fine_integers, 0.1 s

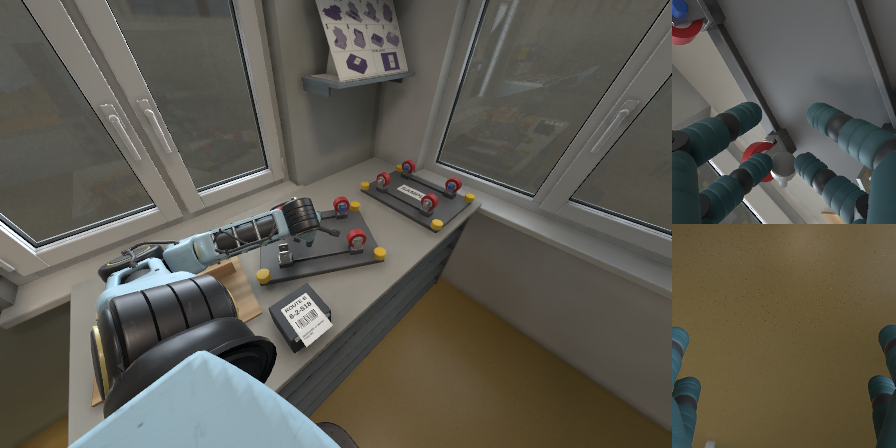R 173 -338 573, 1 0 -100, 99 16 1, 112, tips 19 -66 131, 19 66 131, -19 66 131, -19 -66 131. L 423 476 803, 45 50 -74, -72 -29 -63, 26, tips 18 21 131, 19 -21 131, -19 -15 130, -19 15 130. Base. Head 44 41. Camera 112 59 1266, 54 53 -65, 70 -72 0
17348,-33781,57310,20346,23881,47,11170,1856,-6589,13114,1857,6575,13119,-1857,6575,13119,-1857,-6575,13119,42261,47602,80343,-20692,12497,-1769,2630,1830,2136,13094,1857,-2113,13061,-1857,-1527,12959,-1857,1473,12990,0,0,0,7692,7124

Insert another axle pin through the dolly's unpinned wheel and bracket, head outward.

17329,-33780,57305,20345,23883,58,11170,1856,-6583,13117,1857,6567,13123,-1857,6567,13123,-1857,-6567,13123,44808,41292,79657,-19214,15259,-1145,2659,1832,2155,13098,1857,-2195,13044,-1857,-559,12576,-1857,446,12606,13,-2,2,7662,7140
